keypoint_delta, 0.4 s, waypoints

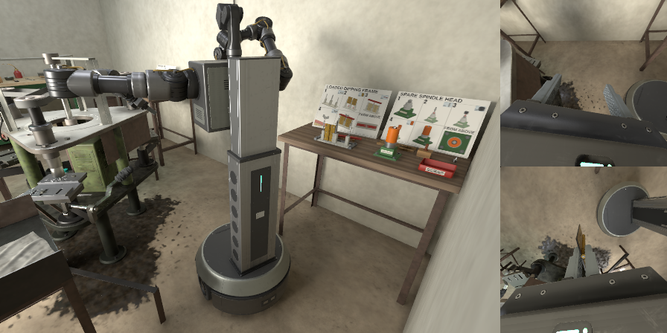R -154 271 1536, 0 100 1, 51 1 -86, 8. L -547 327 1378, 29 63 72, 71 36 -60, 79. Base. Camera 1330, 0 44 90, 100 0 0

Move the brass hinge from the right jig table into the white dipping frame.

R500499499504501494496501507 L500500499500500501500499501 B500500350
